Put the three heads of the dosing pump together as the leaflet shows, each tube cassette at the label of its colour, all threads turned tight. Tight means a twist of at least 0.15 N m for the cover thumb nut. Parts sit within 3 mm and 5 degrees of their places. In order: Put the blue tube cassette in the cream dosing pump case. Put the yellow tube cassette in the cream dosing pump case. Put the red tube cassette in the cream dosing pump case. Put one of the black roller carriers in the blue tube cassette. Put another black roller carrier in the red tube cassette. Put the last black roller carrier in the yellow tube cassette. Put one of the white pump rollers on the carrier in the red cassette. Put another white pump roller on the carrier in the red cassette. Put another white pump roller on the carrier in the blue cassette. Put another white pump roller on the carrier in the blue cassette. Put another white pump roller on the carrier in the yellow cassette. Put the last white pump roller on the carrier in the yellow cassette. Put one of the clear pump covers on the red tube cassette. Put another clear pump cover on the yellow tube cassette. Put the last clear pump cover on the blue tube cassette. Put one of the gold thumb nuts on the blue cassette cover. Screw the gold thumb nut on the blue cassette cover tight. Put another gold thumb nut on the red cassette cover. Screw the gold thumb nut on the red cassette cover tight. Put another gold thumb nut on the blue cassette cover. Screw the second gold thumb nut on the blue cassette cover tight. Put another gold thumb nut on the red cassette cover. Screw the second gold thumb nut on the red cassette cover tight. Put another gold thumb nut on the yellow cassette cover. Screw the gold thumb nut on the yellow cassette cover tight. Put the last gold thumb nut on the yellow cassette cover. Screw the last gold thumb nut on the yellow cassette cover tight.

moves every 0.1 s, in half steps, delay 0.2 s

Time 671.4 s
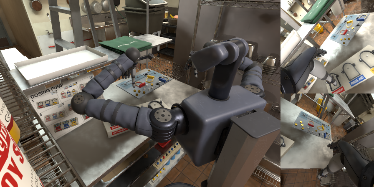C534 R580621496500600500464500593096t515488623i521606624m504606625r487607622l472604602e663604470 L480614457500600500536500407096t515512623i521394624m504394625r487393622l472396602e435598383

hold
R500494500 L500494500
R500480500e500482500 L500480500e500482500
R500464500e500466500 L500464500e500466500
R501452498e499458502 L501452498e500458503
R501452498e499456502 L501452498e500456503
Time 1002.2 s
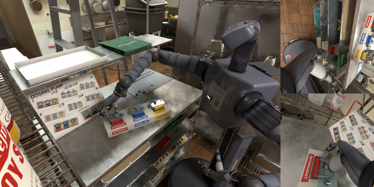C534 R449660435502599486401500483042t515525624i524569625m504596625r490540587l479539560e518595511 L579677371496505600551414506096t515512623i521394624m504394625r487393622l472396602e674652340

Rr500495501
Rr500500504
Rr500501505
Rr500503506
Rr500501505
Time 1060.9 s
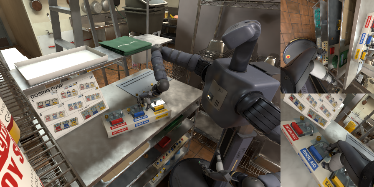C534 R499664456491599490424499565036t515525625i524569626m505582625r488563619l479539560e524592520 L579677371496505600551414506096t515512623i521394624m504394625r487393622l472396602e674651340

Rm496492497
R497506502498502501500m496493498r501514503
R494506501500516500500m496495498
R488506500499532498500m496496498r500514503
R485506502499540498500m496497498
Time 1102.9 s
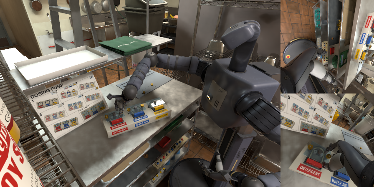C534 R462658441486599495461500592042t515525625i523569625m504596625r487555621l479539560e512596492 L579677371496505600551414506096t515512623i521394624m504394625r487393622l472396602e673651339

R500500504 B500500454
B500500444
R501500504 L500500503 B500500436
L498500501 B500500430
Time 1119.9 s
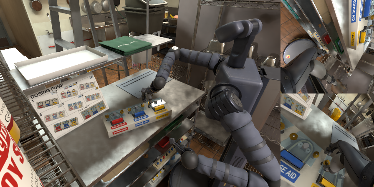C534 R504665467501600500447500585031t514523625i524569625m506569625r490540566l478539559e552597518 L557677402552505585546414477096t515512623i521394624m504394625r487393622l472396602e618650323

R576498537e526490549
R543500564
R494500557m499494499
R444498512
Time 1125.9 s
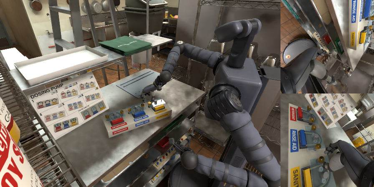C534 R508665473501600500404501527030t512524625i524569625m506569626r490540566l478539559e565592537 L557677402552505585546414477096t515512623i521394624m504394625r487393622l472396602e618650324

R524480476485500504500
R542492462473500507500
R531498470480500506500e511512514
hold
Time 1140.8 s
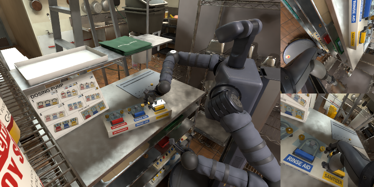C534 R507664462487599496464500593036t515525625i524569625m503584625r489563618l479539559e550602514 L557677402552505585546414477096t515512623i521394624m504394625r487393622l472396602e618650324

R498506505498508499500r499513503
Rm501494498r503513503
Rm502494498r504513503
Rm500504500r501496502
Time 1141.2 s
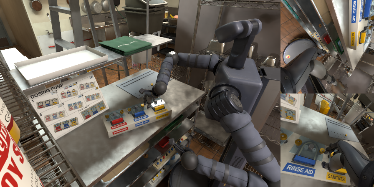C534 R506664462487599496474500597035t515525625i524568625m503582625r488563618l479539559e549602511 L557677402552505585546414477096t515512623i521394624m504394625r487393622l472396602e618650324

R498506505m497515501r499493501
Rm494515500
Rm493515500
R500504500m497510499r500501501
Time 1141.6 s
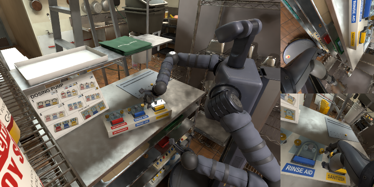C534 R506664463487599496474500597042t515525625i524568625m500596626r488556619l479539559e549602512 L557677402552505585546414477096t515512623i521394624m504394625r487393622l472396602e618650324

Rm501506499r500499501
R500504500500500500500m506499499r500499500
Ri500500501m505494500r500499500
Rm502494501
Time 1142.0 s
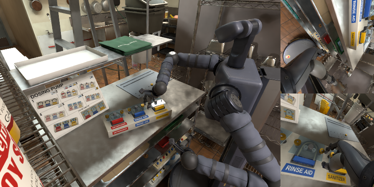C534 R506665463487599497474500597045t515525625i524569625m502601625r488555619l479539559e549603512 L557677402552505585546414477096t515512623i521394624m504394625r487393622l472396602e618650324

Rm499496501r500501501
Rm498495501
Rm497493501r500501500
Rm497491501r500500499
R500502500500498500500m498492501
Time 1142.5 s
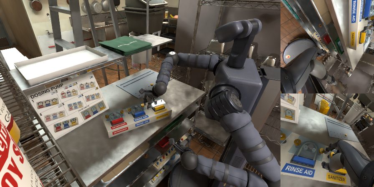C534 R506664463487599497474499597042t515525625i524568626m501596625r488555620l479539559e549603512 L557677402552505585546414477096t515512623i521394624m504394625r487393622l472396602e618650323

R507502499498484499500m500494501
R516504499498468499500m502498500r500500501
R518504499498462499500m504502499
R513504500498460499500m506506499
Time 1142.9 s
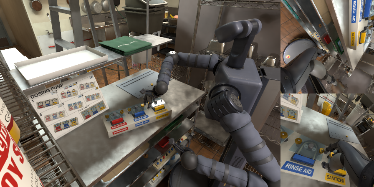C534 R507664463487599496463499593040t515525625i524568626m500591626r488555619l479539559e550602514 L557677402552505585546414477096t515512623i521394624m504394625r487393622l472396602e618650323

R511502501498460499500m506509499
R511502501498460499500m504511499e519482535
R512502503500460500500m498502500
R511500505500462500500m495496501r500501500
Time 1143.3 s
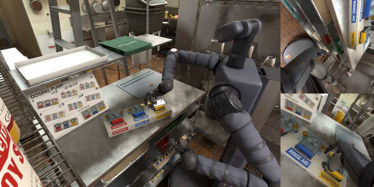C534 R510665463490599491434500575045t515525625i524568626m507602625r488554619l479539559e554599522 L557677402552505585546414477096t515512623i521394624m504394625r487393622l472396602e618650323

R510500507498462499500
R510500507497462501500
R510500507499462502500m499498500
R510500507500460500500e530488536
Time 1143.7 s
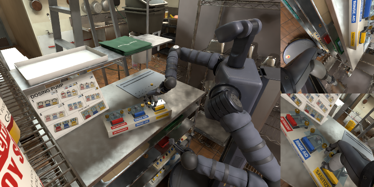C534 R513665464493599488415500553042t515525625i524568626m502597626r489554619l479539559e559597530 L557677402552505585546414477096t515512623i521394624m504394625r487393622l472396602e618650324

R508500506500460500500e533486539
R507500508500464500500e532490536
R505500504498478499500
hold
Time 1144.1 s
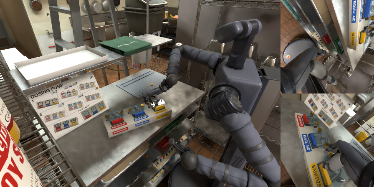C534 R515664465496599487404500528042t515525625i524568626m501596626r489554619l479539559e566595537 L557677402552505585546414477096t515512623i521394624m504394625r487393622l472396602e618651323

hold
hold
R498502499500500500500m503487500r501508500
Rr502507499
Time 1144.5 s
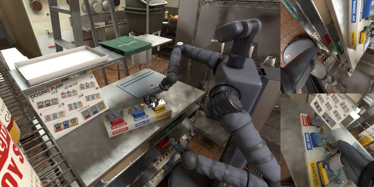C534 R515664465496599487404500527042t515525625i524568626m501595626r488554619l479539559e567594538 L557677402552505585546414477096t515512623i521394624m504394625r487393622l472396602e618650323

Rr502507499
Rm501493499r502507499
Rm500491499r501509500
Rm499490498r499512503
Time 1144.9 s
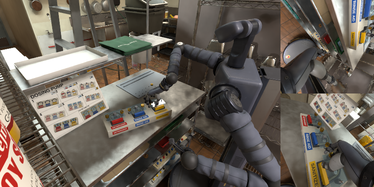C534 R515665465496599487404500527036t515525625i524568626m505585626r490557616l479539559e566595538 L557677402552505585546414477096t515512623i521394624m504394625r487393622l472396602e618650323

Rm499491498r497513505
Rm498492498r496513505 L500500500
R500502504m498493498r496513504
Rm498495499r496513504
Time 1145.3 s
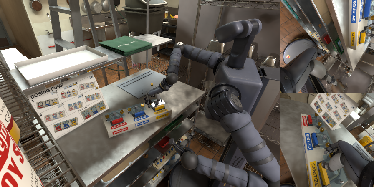C534 R515664464496599487404500526035t515525625i524568626m504582625r488560616l479539559e566594538 L557677402552505585546414477096t515512623i521394624m504394625r487393622l472396602e618650323

Rm499496499r497513504
Rm500497500r499514504
R498506508500504500500m501498500r502514504
R496506505500518500500m502498500r503513504
R491504500498532499500r504513504
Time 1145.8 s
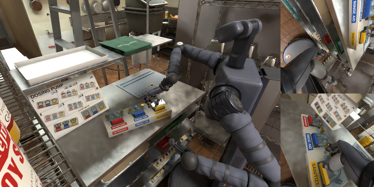C534 R515664464496599487404499527035t515525625i524568626m504583626r488562616l479539559e566594538 L557677402552505585546414477096t515512623i521394624m504394625r487393622l472396602e618650323

R486504498498538499500m500497499r504512503
R485506495501540498500m497496499r503511503e468506464
R485506495501540498500m495497498r501509503e468506459
R486506496500540500500m495498498r498506503e472510461
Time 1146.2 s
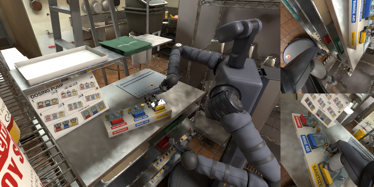C534 R514664464493599488412500548035t515525625i524568626m507582625r491564616l479539559e560596531 L557677402552505585546414477096t515512623i521394624m504394625r487393622l472396602e618650323

R487506499498540499500m495500499r496503503e476514465
R488506501498538499500m494503499r497500503e479514469
R494508504498524499500m495505500r498497502
R502510505500510500500m496509501r500495502
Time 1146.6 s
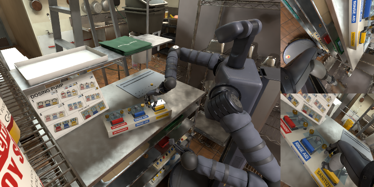C534 R510664462490599491432500573034t515525625i524568626m503580624r487565617l479539559e555598523 L557677402552505585546414477096t515512623i521394624m504394625r487393622l472396602e618650323

Rm499511502r502496502
Rm502511502r503500502
R503504508498506499500m504506502r503507503
R497504503497518501500m503497500r504513504
